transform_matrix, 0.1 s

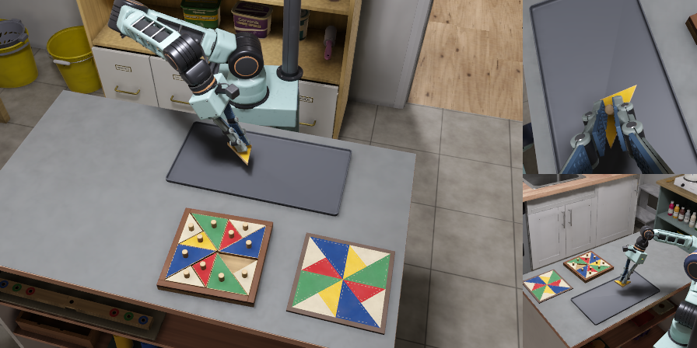R 412 28 89, 9 45 -89, 98 -21 -1, 11. Camera 1375 163 1074, -66 -6 -75, -8 100 -1
matrix: 0.193 0.977 0.093 0.412 0.869 -0.214 0.446 0.028 0.455 -0.005 -0.890 0.089; gripper: 0.011

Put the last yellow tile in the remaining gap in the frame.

matrix: 0.329 0.928 0.174 0.433 0.826 -0.372 0.424 0.029 0.458 0.004 -0.889 0.089; gripper: 0.000
